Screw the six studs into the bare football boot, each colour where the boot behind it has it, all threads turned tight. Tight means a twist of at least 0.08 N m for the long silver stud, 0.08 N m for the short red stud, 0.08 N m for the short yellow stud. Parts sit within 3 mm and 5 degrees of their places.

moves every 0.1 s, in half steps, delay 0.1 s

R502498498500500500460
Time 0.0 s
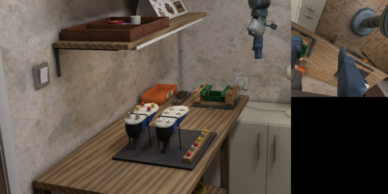C517 R622609735500600500485500401090e650495658

R490500489500502500460
R472506476498502500460
R449514459498504500460
R428522447496506501460
R418524439496508501476
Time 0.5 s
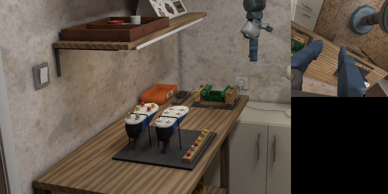C517 R614612729500600499482499402043e647495658

R416526437496508503500
R416526437497506503500
R417526438496506501500
R416526437496508501500
R416526436497508503500
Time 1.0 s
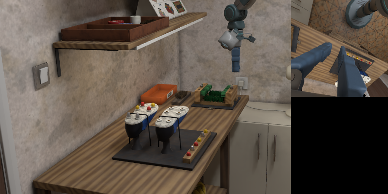C517 R590619713500600496476496403023e637497655

R424524441497506503500
R433518450499506503500
R457512466
R484504484
hold
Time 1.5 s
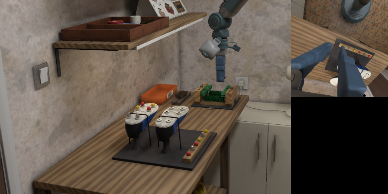C517 R573625701499600495471495405023e626500653

hold
hold
hold
R501496497
R502494495
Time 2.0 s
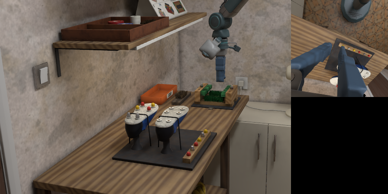C517 R573625701498600494471494405023e626500653

hold
hold
hold
R484510486501502504500
R465524474502504506500
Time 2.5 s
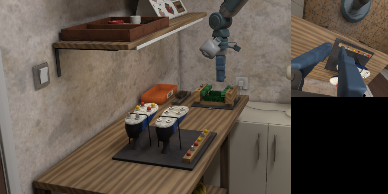C517 R573625700498600494471494405023e627500653

R447542460503506508500
R435558452503508507500
R438576456504508509500
R451588466504508509500
R476598480502508510500
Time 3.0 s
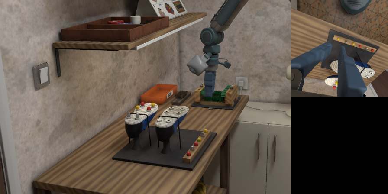C517 R557641690492600497465494407023e616506653

R494600492502506510500
R503582496503504505500
R504556498
R501528497
hold
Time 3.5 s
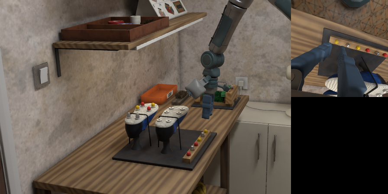C517 R555663689488599499461494408023e605518659

hold
hold
R492518502
R483540506498498501500
R487552504
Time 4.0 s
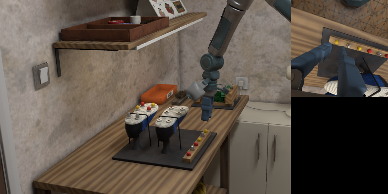C517 R554666689487599499461494408023e603520660

R496548500501500502500
R503540496
R504530498
R503520501
R501512502
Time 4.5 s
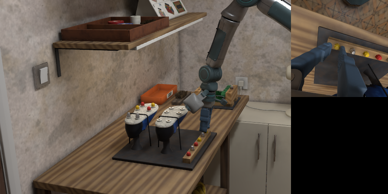C517 R552678690487599499462494408023e597530664

R502508499
R504506498
hold
hold
R504506498500500500486
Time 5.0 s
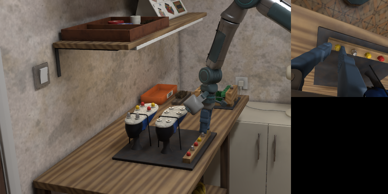C517 R552679690487599499462494408023e596531665

hold
hold
hold
hold
hold
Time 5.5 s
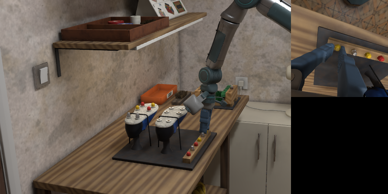C517 R552679690487599498462493408012e596531665

hold
hold
R504500498
R504488498
R504458498
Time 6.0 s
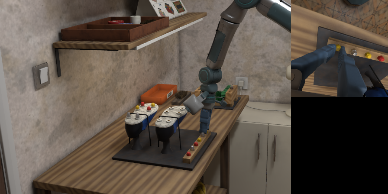C517 R552679690487599498462493408012e596531665

R501418497
R501394497
R501390497
R491394495
R479398493
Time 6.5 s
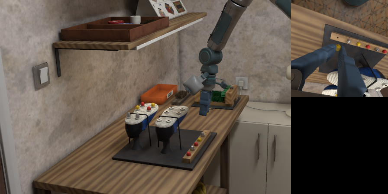C517 R552656690486599499462494408012e605517659

R454416485
R427444478
R406470473
R399488471
R400496469
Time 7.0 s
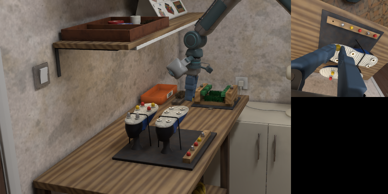C517 R534640685487599499462494408012e605512651

R400500469
R411502472
R427506478
R452506483501500502500
hold
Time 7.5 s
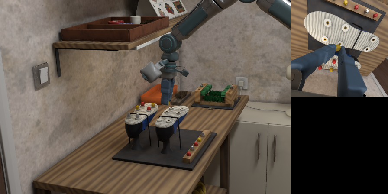C517 R510641679487599499462494408012e592524648

hold
R504496498
hold
R503506496
R508518494
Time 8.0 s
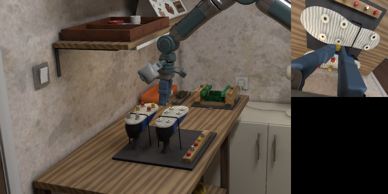C517 R509641678487599499462494408012e591526647

R511522495
R507516497
R504510498
R501508497
R501506497
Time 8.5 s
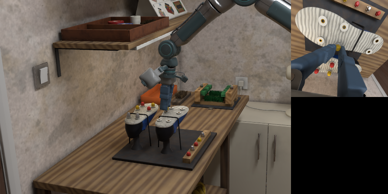C517 R510647678487599499462494408012e590527648

R502506499
R502506499
hold
hold
R501502497500500500512
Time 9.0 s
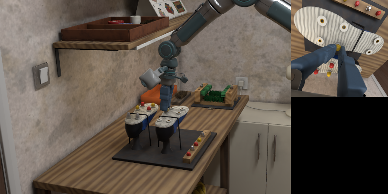C517 R510647678487599499462494408011e589528648

R501498497
R500496496
R502494495
hold
hold
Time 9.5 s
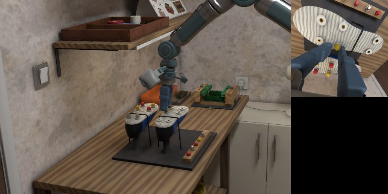C517 R510647677487599499462494408023e589527647

hold
R509502496
R517506494
R513506496
R506502499
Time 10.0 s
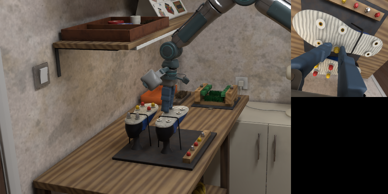C517 R512648676487599499462494408023e590527647

hold
hold
R502498499500506500487
R502498499498516501500
R501498502496538502500
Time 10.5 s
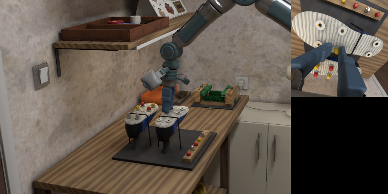C517 R512648677487599499460493408022e590527647

R499498503495562503500
R498498504492586503500
R497498506490604504494
R498498506488610506504
R500498506489610506500
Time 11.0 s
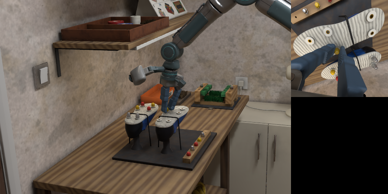C517 R511648678484599502409486462014e590526647

R503498509489610504500
R505498508490612505504
R507498509489612505500
R508498507489612506500
R510500505488612505500
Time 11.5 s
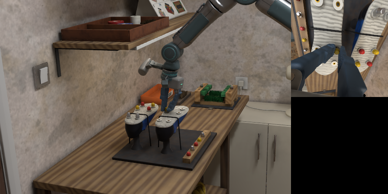C517 R511648680484598508423483562014e590526646

R512500504489610504500
R513500502489610504500
R512500501489604503500
R510500501492564502500
R506500499498522500500
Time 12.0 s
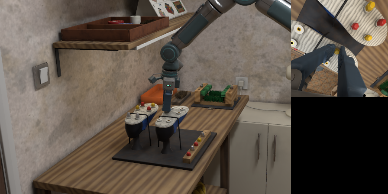C517 R512648681489599511511491599014e589526645

R506500499
hold
R506500499500500498510
R504498499500500498509
R502496500500496500500
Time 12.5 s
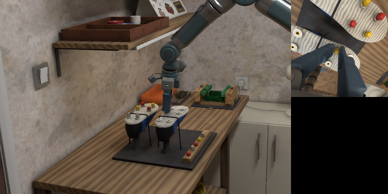C517 R513648681490599511515491598016e589526645

R498490500502482500500
R498486502504462499500
R496484501508428497500
R492484497510400495500
R490488493510386495500
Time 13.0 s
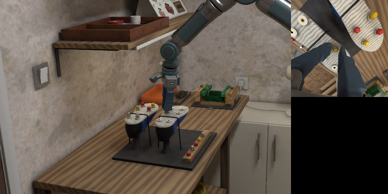C517 R512646681488599510475487596023e590525646

R492494492512384495500
R495498488513384498500
R497498487513382497500
R500496487512382496500
R501496488511384495500
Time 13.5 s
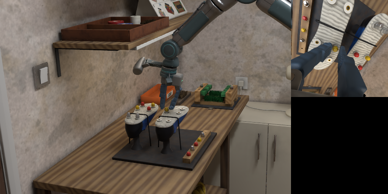C517 R510645679483598506403483518023e591525646

R504498489511384495500
R506500488510384496500
R509498488512384495500
R512498490512382495500
R512498492511382494500
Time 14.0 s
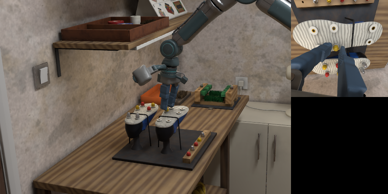C517 R511645676485599500441491420023e591525646

R514498495511384495500
R512498498511384494500
R512498501512384495500
R512498502513384494500
R512498503513384494500
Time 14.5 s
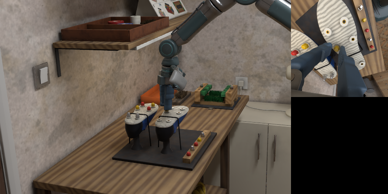C517 R514646676492600499546503411023e590526647

R510496507512384494500
R508498509513384494500
R505502509513384495500
R502506508513388494500
R500510506510414496500
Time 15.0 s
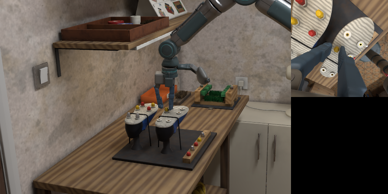C517 R515646679495600504600505502023e590526646

R496512501507444497500
R498508499504472499500
hold
hold
R501500498500508500487
